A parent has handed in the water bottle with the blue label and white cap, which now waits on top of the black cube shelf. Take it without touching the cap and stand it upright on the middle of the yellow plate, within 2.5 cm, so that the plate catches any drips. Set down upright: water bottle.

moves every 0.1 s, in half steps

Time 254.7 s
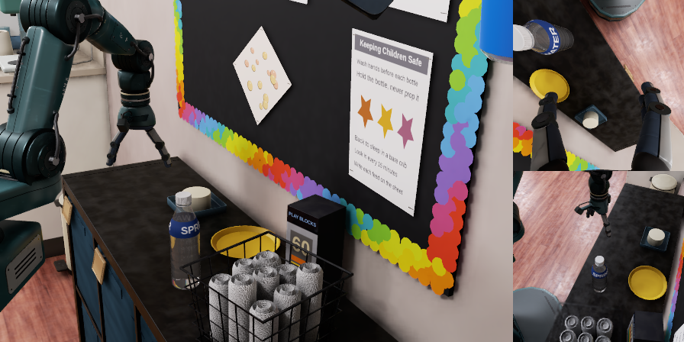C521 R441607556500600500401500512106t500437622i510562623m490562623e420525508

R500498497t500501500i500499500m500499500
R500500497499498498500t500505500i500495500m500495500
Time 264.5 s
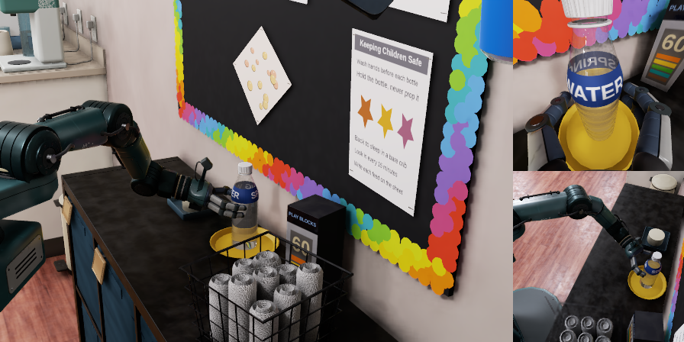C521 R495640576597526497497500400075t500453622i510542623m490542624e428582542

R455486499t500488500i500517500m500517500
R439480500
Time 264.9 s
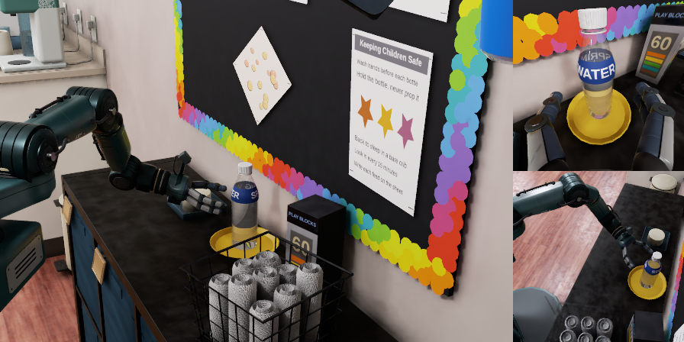C521 R484637576597526497497500400098t500443622i510556623m490555623e420575544

R446484499
R465490499
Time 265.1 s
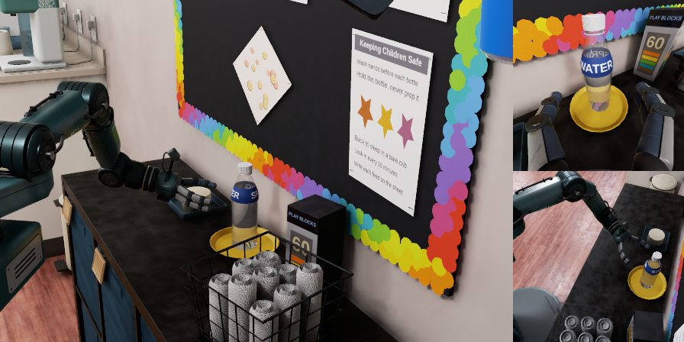C521 R476635576597526498497500400099t500443622i510556623m490556623e416573545

R483494499
hold
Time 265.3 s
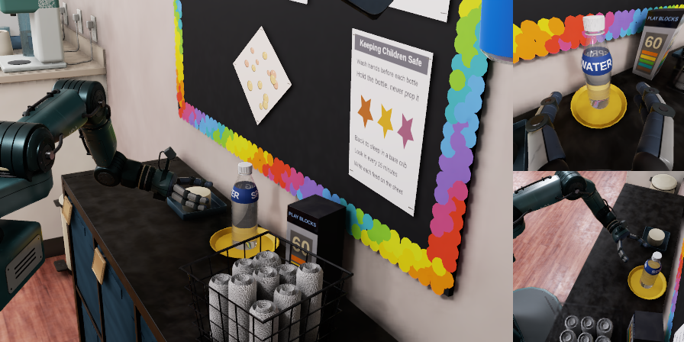C521 R475635576597526497497500400099t500443622i510556623m490556623e415572546

hold
hold
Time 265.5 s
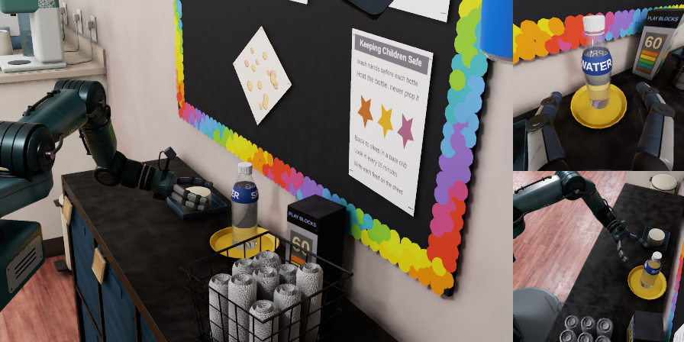C521 R475635576597526497497500400099t500443622i510556623m490556623e415572546

hold
hold
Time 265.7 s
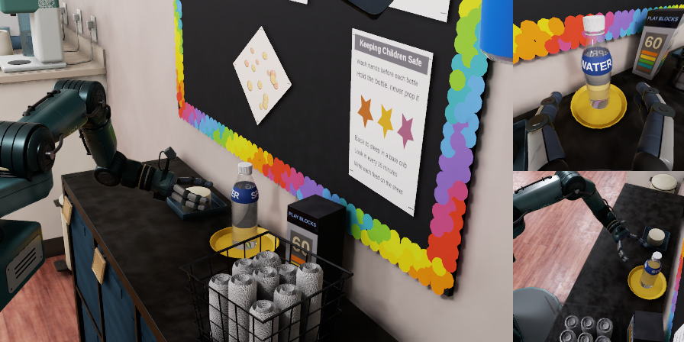C521 R475635576597526497497500400099t500443622i510556623m490556623e415572546

hold
hold
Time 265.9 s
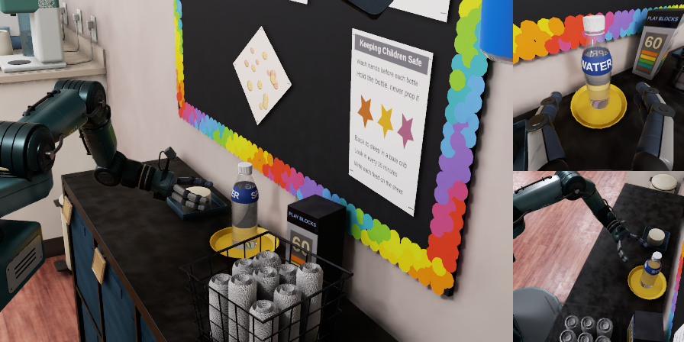C521 R475635576597526497497500400099t500443622i510556623m490556623e415572546

hold
hold
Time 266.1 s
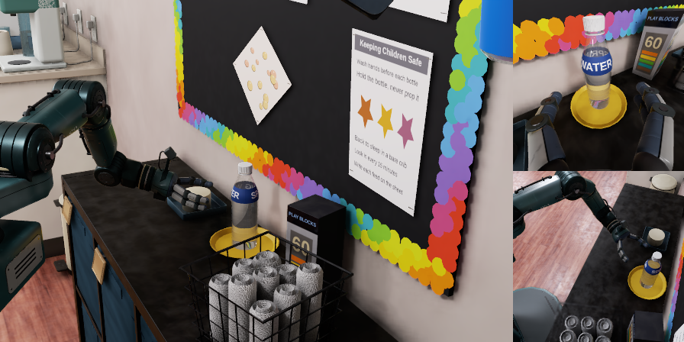C521 R475635576597526497497500400099t500443622i510556623m490556623e415572546

hold
hold
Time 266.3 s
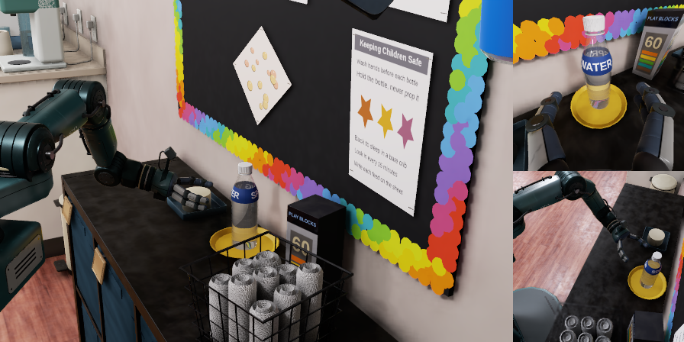C521 R475635576597526497497500400099t500443622i510556623m490556623e415572546

hold
hold
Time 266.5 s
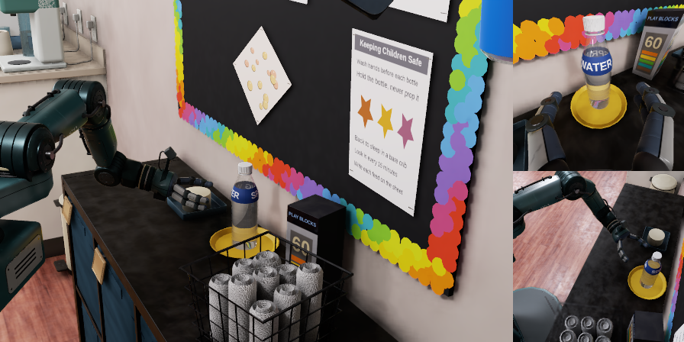C521 R475635576597526497497500400099t500443622i510556623m490556623e415572546

hold
hold
